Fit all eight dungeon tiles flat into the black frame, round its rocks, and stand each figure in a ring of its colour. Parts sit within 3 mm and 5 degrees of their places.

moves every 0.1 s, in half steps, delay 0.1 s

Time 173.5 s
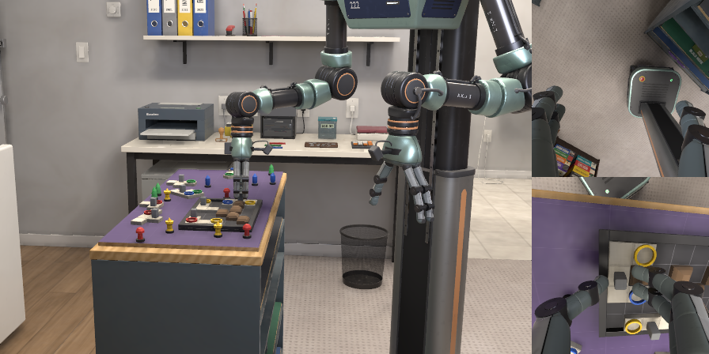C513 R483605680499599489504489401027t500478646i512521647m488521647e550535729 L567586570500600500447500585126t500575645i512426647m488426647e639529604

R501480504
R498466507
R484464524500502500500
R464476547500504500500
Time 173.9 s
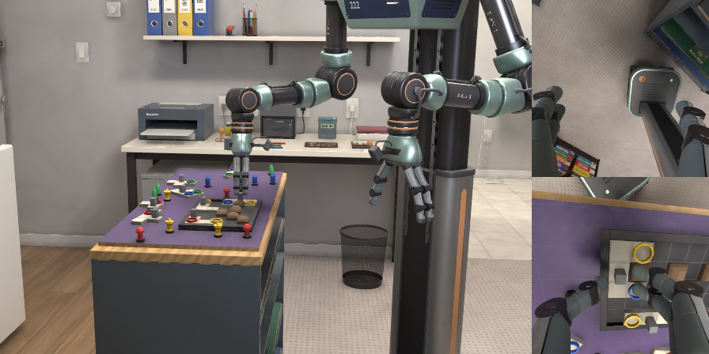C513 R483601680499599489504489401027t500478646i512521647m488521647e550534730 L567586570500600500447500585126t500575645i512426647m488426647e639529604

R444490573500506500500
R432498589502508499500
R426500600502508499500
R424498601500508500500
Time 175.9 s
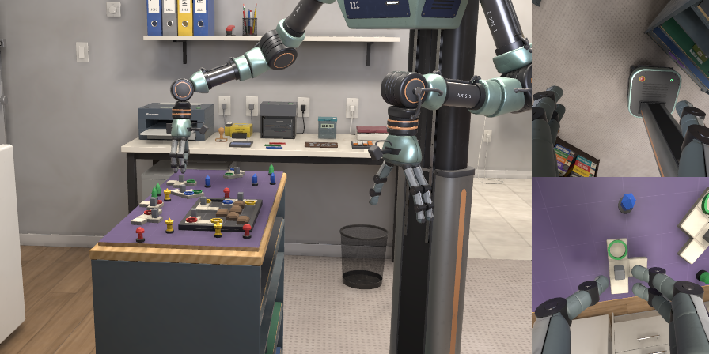C513 R435602743499600491485491401025t500479646i512520647m488521647e509513759 L567586570500600500447500585126t500575645i512426647m488426647e639529604

R503526500t500506500i500494500m500495500
R503514500t500506500i500494500m500495500
R504506502t500506500i500494500m500495500
Rt500500499i500499499m500498500
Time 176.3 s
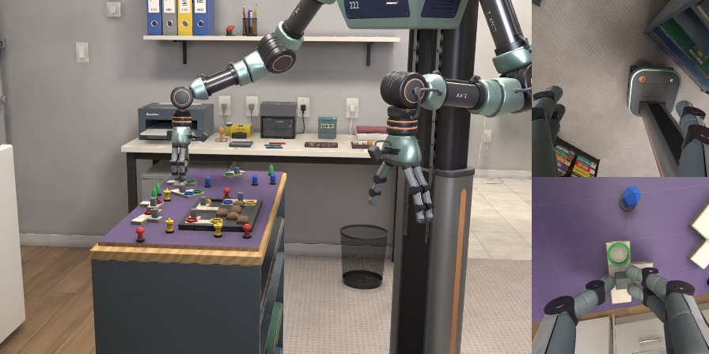C513 R435607743499600491484491402011t500486646i512513647m488515647e508515755 L567586570500600500447500585126t500575645i512426647m488426647e639529604

Rt500504498i500496498m500498499
R503496500t500506497i500495497m500496498
R502490499t500506498i500495498
R502474499
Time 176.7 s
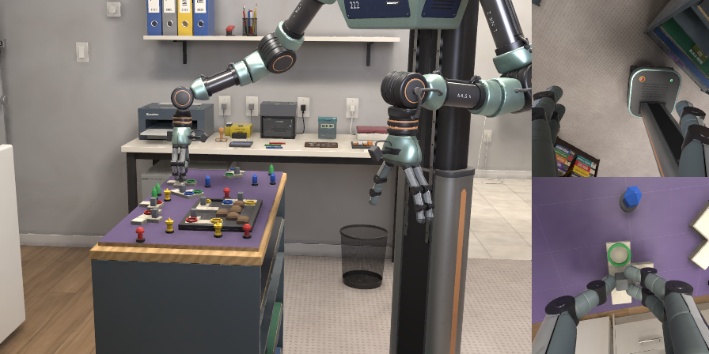C513 R435607743499600491484491402009t500487645i512512647m488514647e508515755 L567586570500600500447500585126t500575645i512426647m488426647e639529604

R503456500i500496499m500497499
R503442503
R503440500
R502452499
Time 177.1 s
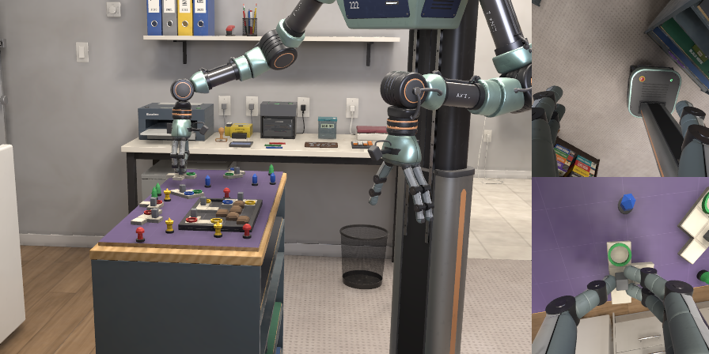C513 R435600743498600491484491402008t500487645i512512647m488514646e509512760 L567586570500600500447500585126t500575645i512426647m488426647e639529604

R502476499
hold
hold
hold
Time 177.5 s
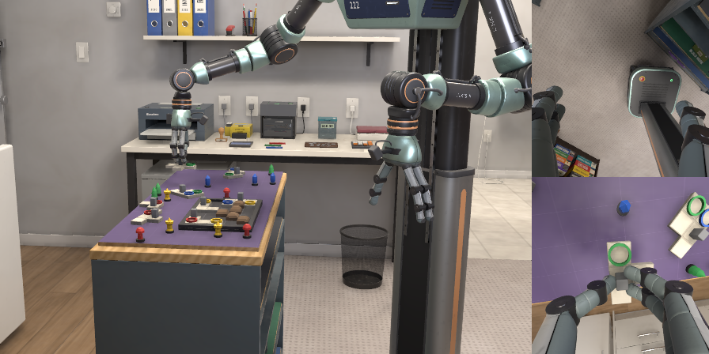C513 R435594743499600491484491402008t500488645i512512647m488514646e509509764 L567586570500600500447500585126t500575645i512426647m488426647e639529604

R503496500
B500501500
B504506496
B511516488
B519527479
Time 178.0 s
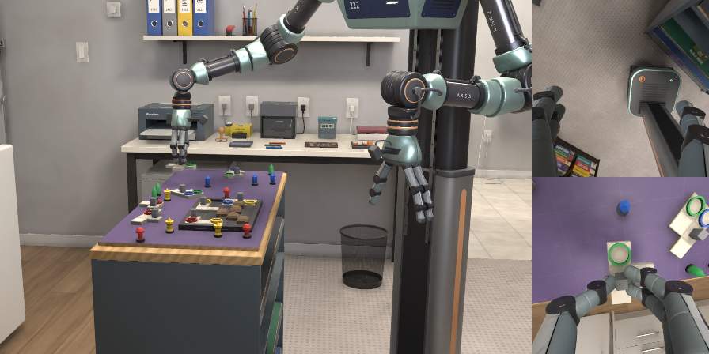C513 R435594743499600491484491402008t500488645i512512647m488514646e510509763 L567586570500600500447500585126t500575645i512426647m488426647e639529603

B526538472
R501494486503500500500 B532546467
B537552462
B538553460
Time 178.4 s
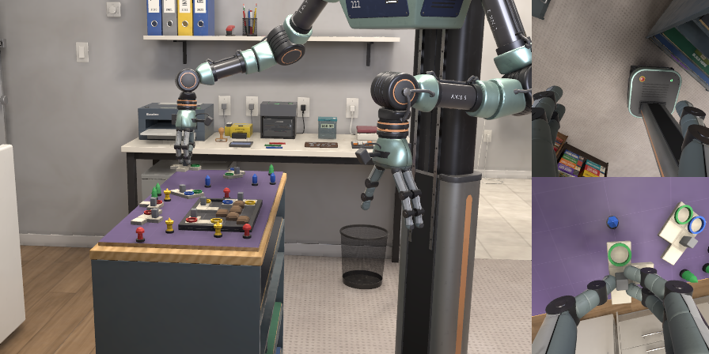C513 R440594737498600491477491403008t500488645i512512647m488514646e516509752 L559585555500600499453501588126t500575645i512426647m488426647e633528582

B538553460
B536551461
B532545465
B526538471
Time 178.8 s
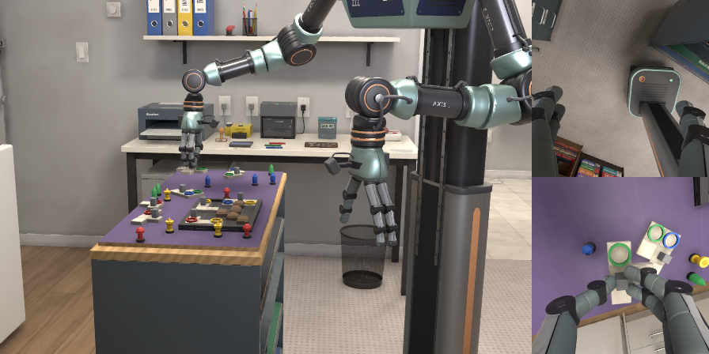C513 R446594726497600492466492406008t500488645i512512647m488514646e523509734 L543586532500600500463500593126t500575645i512426647m488426647e620529552

B520529478
B512517487
hold
hold
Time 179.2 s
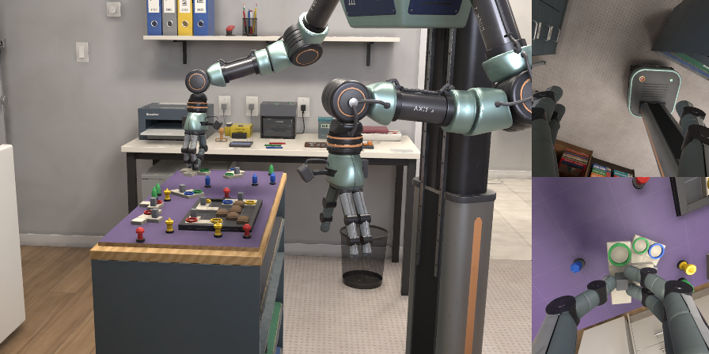C513 R449593720497600493460492409008t500488645i512512647m488514646e526508723 L533586520500600500470500595126t500575645i512426647m488426647e611529535

hold
hold
hold
hold
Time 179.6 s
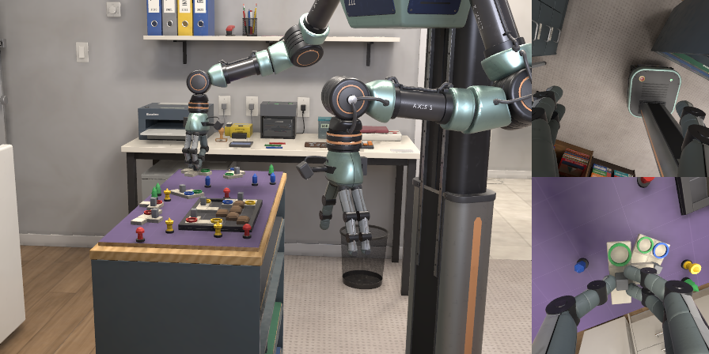C513 R449594722496600492460491409008t500488645i512512647m488514646e526508723 L533585522500600499470501595126t500575645i512426647m488426647e611529535

hold
hold
hold
hold
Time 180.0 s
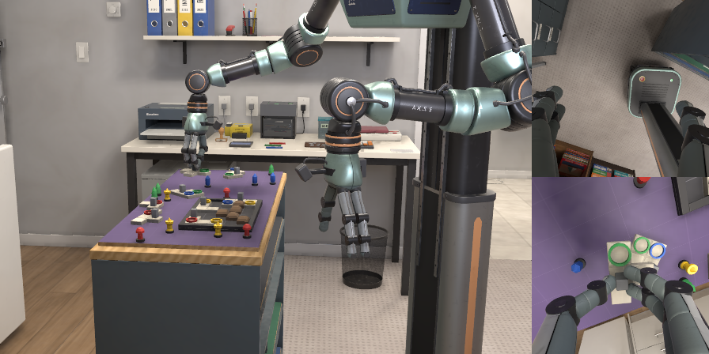C513 R449594721497600493460492409008t500488645i512512647m488514646e526509723 L533586520500600500470500595126t500575645i512426647m488426647e611529535

R511492485500508500500
R522486462500518500500
R538488432500532500500
R553494408500544500500
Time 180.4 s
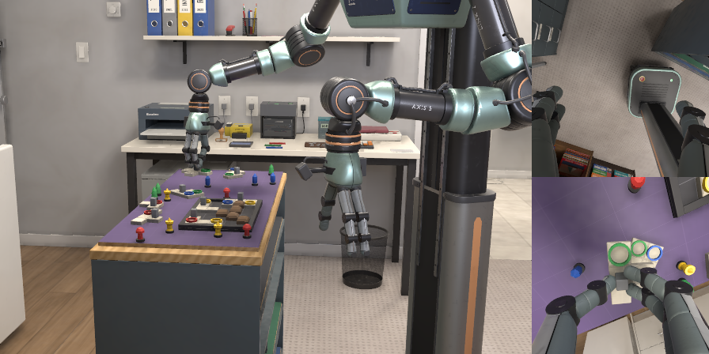C513 R451593718496600493454492411008t500488645i512512647m488514646e528508724 L533586521500600500470500595126t500575645i512426647m488426647e611529535

R564496394500552500500
R565496389500554500500
R562498389499554498500
R562498389499556498500
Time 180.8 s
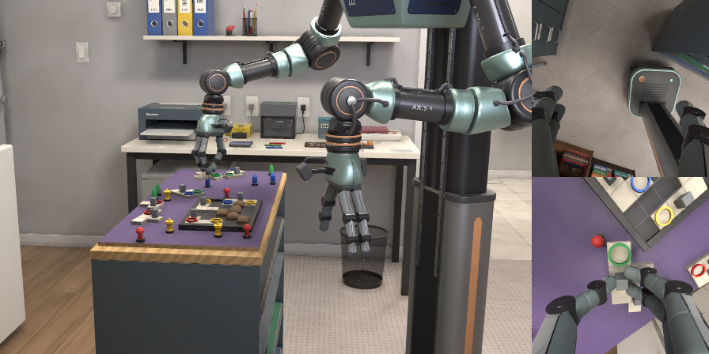C513 R462592698494600495428492431008t500488645i512512647m488514646e539512723 L533586521500600500470500595126t500575645i512426647m488426647e611529535

R564498388499556498500
R562498389498556501500
R562498389498556501500
R564500388500556500500
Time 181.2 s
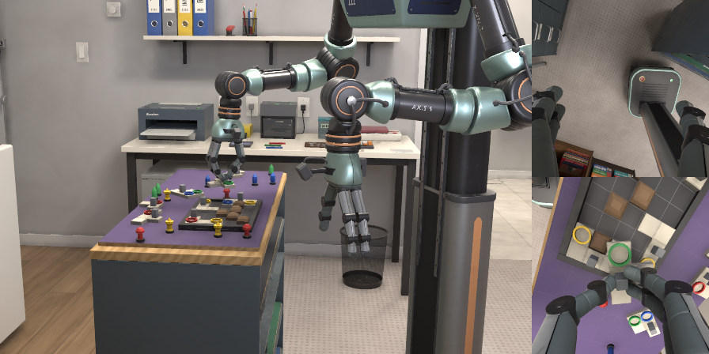C513 R474592675492600497407492464008t500488645i512512647m488514646e551524709 L533586521500600500470500595126t500575645i512426647m488426647e611529535

R559514395499552498500
R551530407499546498500
R535542437500530500500
R522544465500516500500
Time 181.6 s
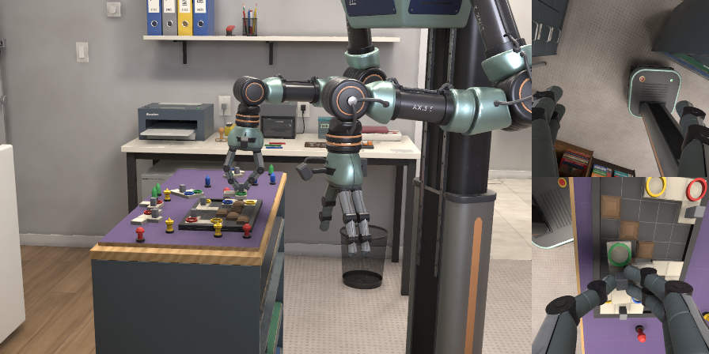C513 R486595654492600499400492500008t500488645i512512647m488514646e566533681 L533586521500600500470500595126t500575645i512426647m488426647e611529535

R509530489500506500500
hold
hold
hold
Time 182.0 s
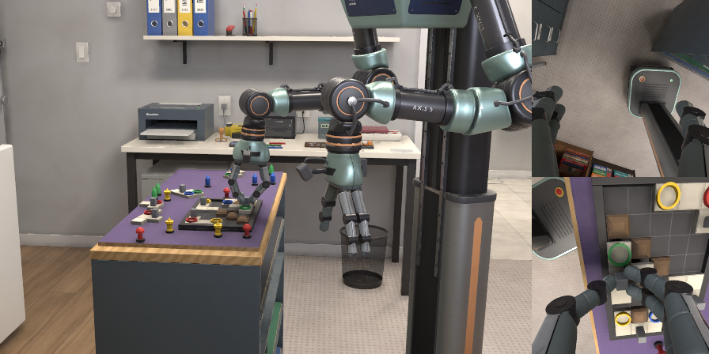C513 R489601649492600500401492508008t500488645i512512647m488514646e569533673 L533586521500600500470500595126t500575645i512426647m488426647e611529535

R500502500
R500506500498500501500
R500506500
R501506502
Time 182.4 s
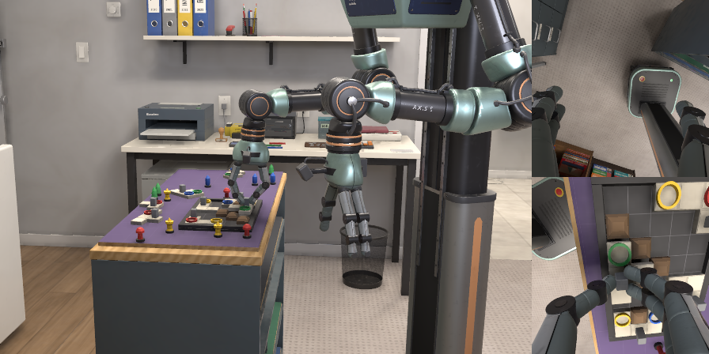C513 R489602649492600500401492508008t500488645i512512647m488514646e568533673 L533586521500600500470500595126t500575645i512426647m488426647e611529535

R501508502
R500510500
R500510500
R502508499
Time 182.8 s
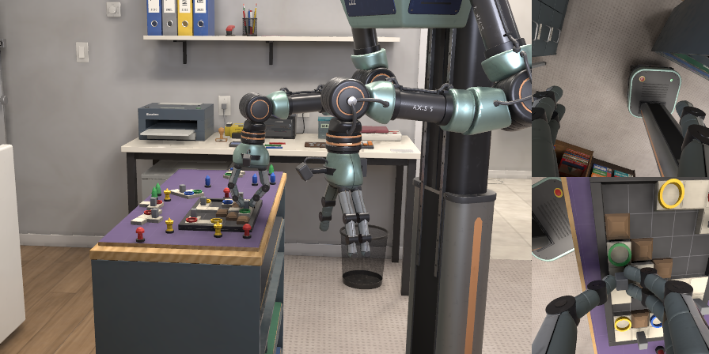C513 R489604649491600499401491508008t500488645i512512647m488514646e568533673 L533586521500600500470500595126t500575645i512426647m488426647e611529535

R502506499
R501506502
R501504502
hold
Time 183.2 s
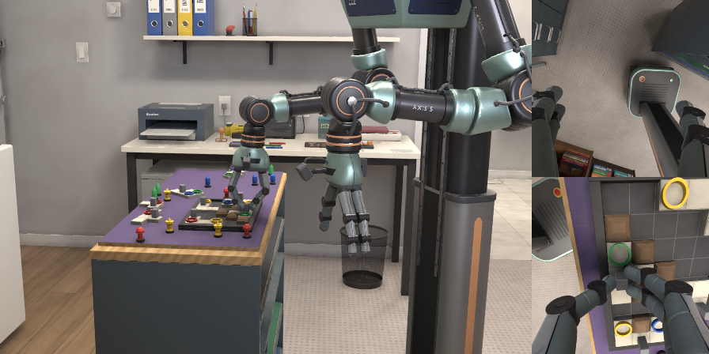C513 R489606649491600499401491508008t500488645i512512647m488514646e568533673 L533586521500600500470500595126t500575645i512426647m488426647e611529535

hold
Rt500502499i500498499m500498499
Rt500499500i500499500m500499500
R501498502t500498500i500502500m500502500
Rt500497500i500503500m500503500
Rt500496500i500504500m500504500
Rt500493500i500508500m500507500
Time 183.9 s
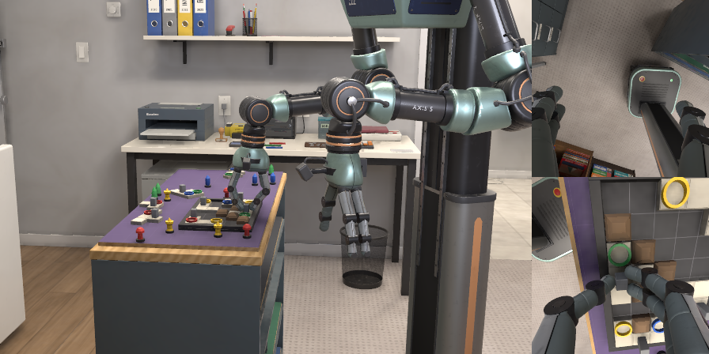C513 R489606649491600499401491508012t500485646i512514647m488515647e568533673 L533586521500600500470500595126t500575645i512426647m488426647e611529535

Rt500494500m500505500
Ri500504500m500503500
hold
hold
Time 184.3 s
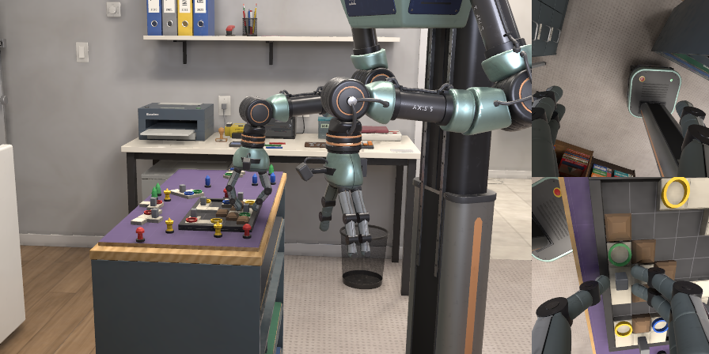C513 R489606649491600499401491508025t500478646i512521647m488521647e568533673 L533586521500600500470500595126t500575645i512426647m488426647e611529535

R501496502
R501492502
R498480501501502502500
R496466501501504502500
R477464507500518500500
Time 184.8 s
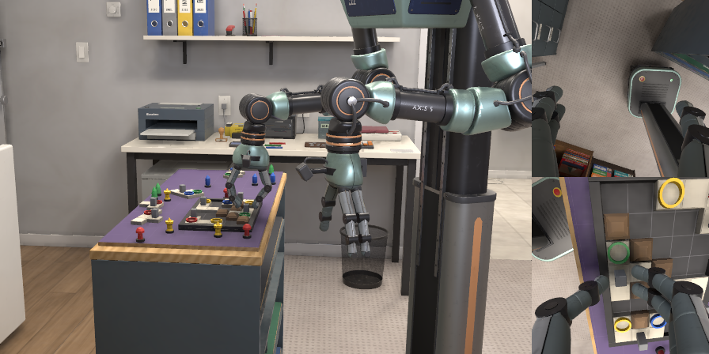C513 R488603649491600500401491509026t500478646i512521647m488521647e568533673 L533586521500600500470500595126t500575645i512426647m488426647e611529535

R448474517500540500500
R415486527500562500500
R393496536500578500500
R383498539500588500500
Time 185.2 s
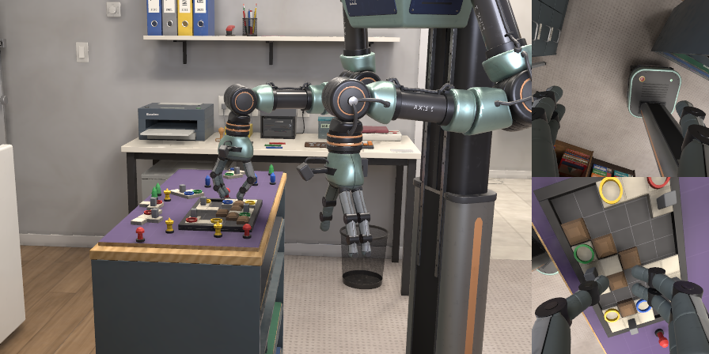C513 R476599653491600503409491539026t500478646i512521647m488521647e559535675 L533586521500600500470500595126t500575645i512426647m488426647e611529535

R383498539500590500500
R380496539500592500500
R381496538500592500500
R386498537500588500500
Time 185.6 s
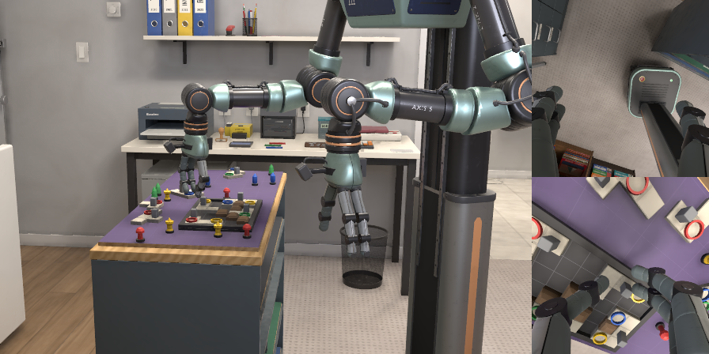C513 R451599661496600507450491586026t500478646i512521647m488521647e533534678 L533586521500600500470500595126t500575645i512426647m488426647e611529535

R390502535501584502500
R407506531500572503500
R432508523500554503500
R462508515500532500500
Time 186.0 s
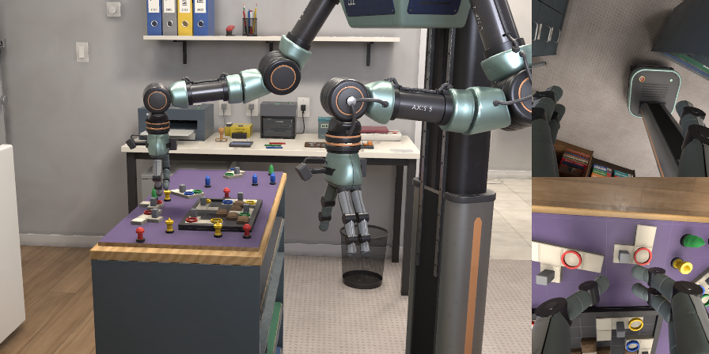C513 R430600668500600509503491600026t500478646i512521647m488521647e509525675 L533586521500600500470500595126t500575645i512426647m488426647e611529535

R487504506500514500500
R500500503
hold
hold
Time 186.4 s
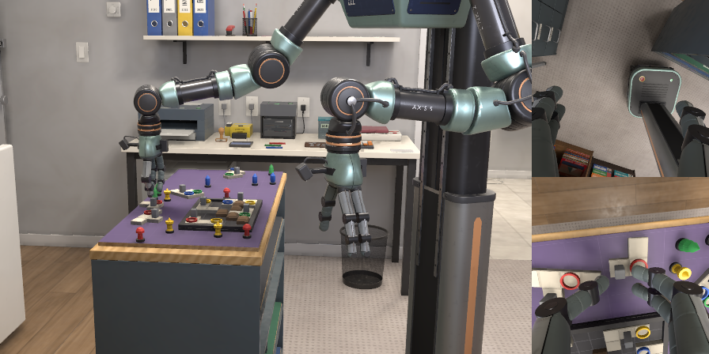C513 R426601669501600508513491599026t500478646i512521647m488521647e502521673 L533586521500600500470500595126t500575645i512426647m488426647e611529535

R503516500t500505500i500494500m500495500
R500532500
R502532499t500505500i500494500m500495500
R500520500t500505500i500494500m500495500
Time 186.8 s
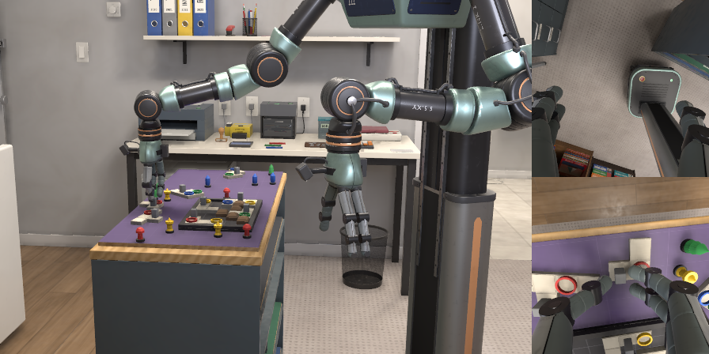C513 R426605669501600509513491599017t500482646i512516647m488517647e501520672 L533586521500600500470500595126t500575645i512426647m488426647e611529535

R503510500t500505500i500494500m500495500
R504504502t500505500i500494499m500495500
Rt500501500i500498499m500499500
R503498500t500503498i500496498m500497498
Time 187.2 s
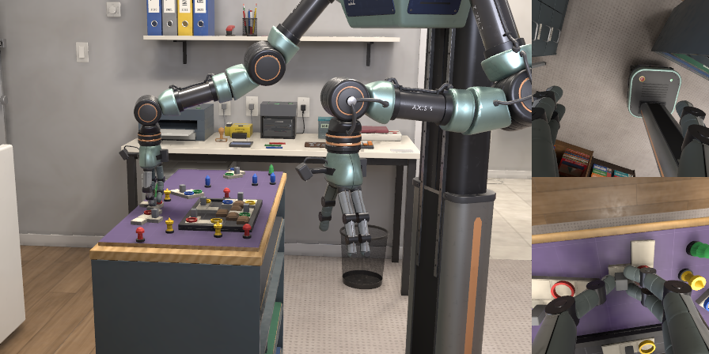C513 R426607669501600509513491599009t500486646i512512647m488513647e499519671 L533586521500600500470500595126t500575645i512426647m488426647e611529535

R503492500t500505497i500495498m500496498
R503484500
R501470502t500506498
R501460502
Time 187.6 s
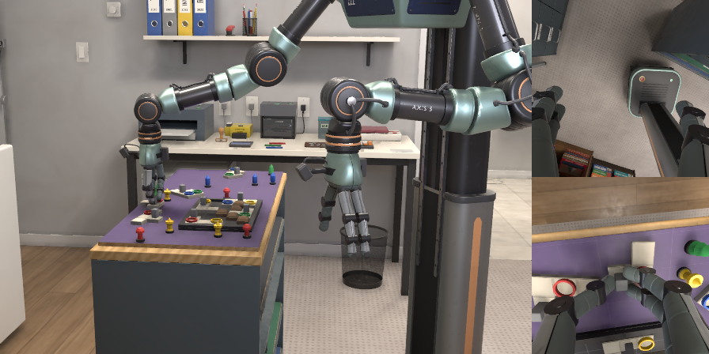C513 R426605669501600509513491599008t500487645i512511647m488513646e500520672 L533586521500600500470500595126t500575645i512426647m488426647e611529535

R503454500
R503458500
R503472500
hold
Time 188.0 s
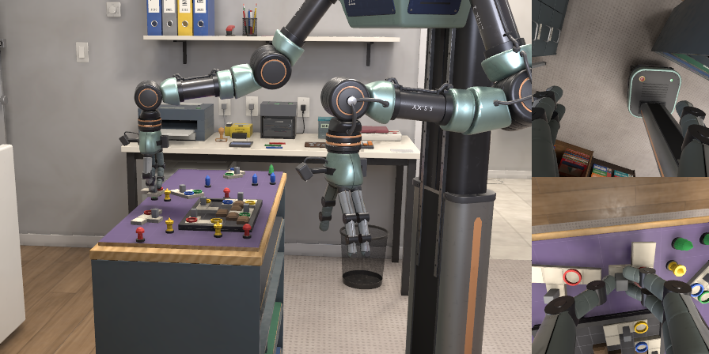C513 R426597669501600509513491599008t500487645i512511647m488513646e503522674 L533586521500600500470500595126t500575645i512426647m488426647e611529535

hold
hold
R521490503501498502500
R548484506501496502500
R586488510503494500500
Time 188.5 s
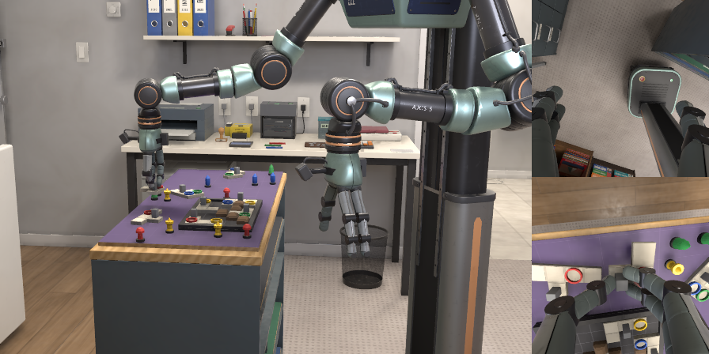C513 R427596669501600509513491599008t500487645i512511647m488513646e504523675 L533586521500600500470500595126t500575645i512426647m488426647e611529535

R613494513503492500500
R635500514503490500500
R639500516503490500500
R620508512502492499500
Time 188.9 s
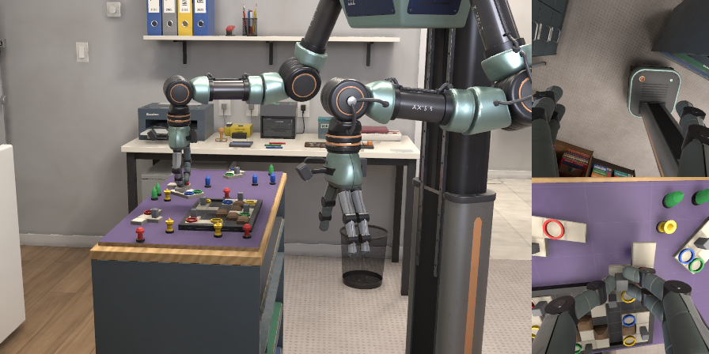C513 R448595671499599511507489599008t500487645i512511647m488513646e525531684 L533586521500600500470500595126t500575645i512426647m488426647e611529535

R587516508502494499500
R545530503
R518538500500498500500
R503528500
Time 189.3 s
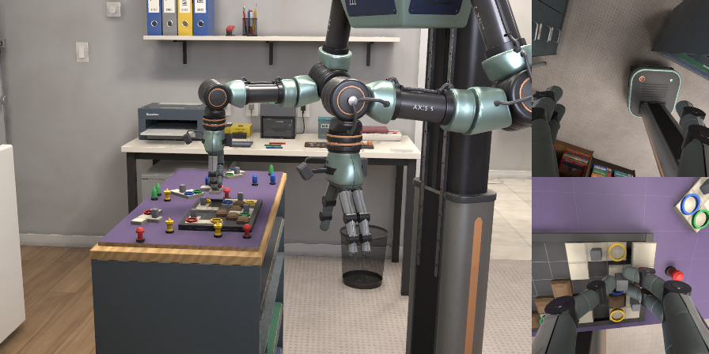C513 R467598673499599512503488599008t500487645i512511647m488513646e542532690 L533586521500600500470500595126t500575645i512426647m488426647e611529535

hold
R501500502
hold
hold
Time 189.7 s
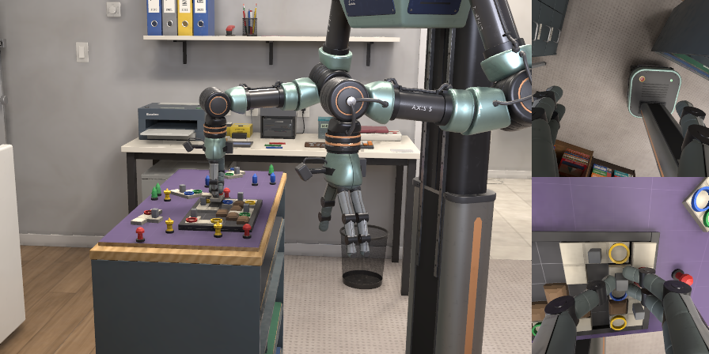C513 R467602673499599512502488599008t500487645i512511647m488513646e543532689 L533586521500600500470500595126t500575645i512426647m488426647e611529535

hold
hold
R502500499
hold
R503504500
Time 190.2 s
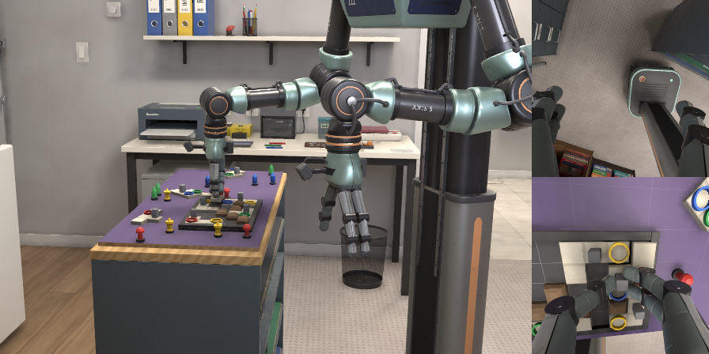C513 R467602673499599512502488599008t500487645i512511647m488513646e543532689 L533586521500600500470500595126t500575645i512426647m488426647e611529535

R503508500
R503510500
R503510500
R503508500
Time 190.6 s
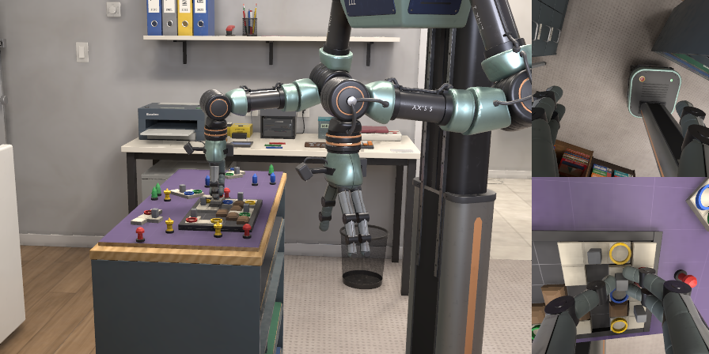C513 R467604673499599512502488599008t500487645i512511647m488513646e543533688 L533586521500600500470500595126t500575645i512426647m488426647e611529535

R500506500
R501506502
hold
hold
